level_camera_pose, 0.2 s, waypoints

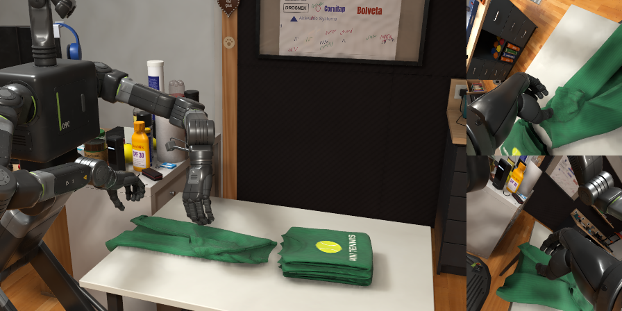R -313 617 1401, 12 95 29, 38 -32 87, 29, tips 15 25 124, 21 69 125, 4 69 125, -13 70 122, -28 71 109. L -79 602 1284, 31 92 23, 40 -34 85, 30, tips 15 -24 125, 21 -69 126, 4 -69 125, -13 -70 122, -28 -72 109. Base. Camera 1531, 0 32 95, 100 0 0
R422654600512595529538468587029t500500500i500500500m500500500r500500500l500500500 L480651571531592523540466585030t500500500i500500500m500500500r500500500l500500500 B500500500

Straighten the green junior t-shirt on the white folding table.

L480654570531592523540466585031t501500500i500499500m500499500
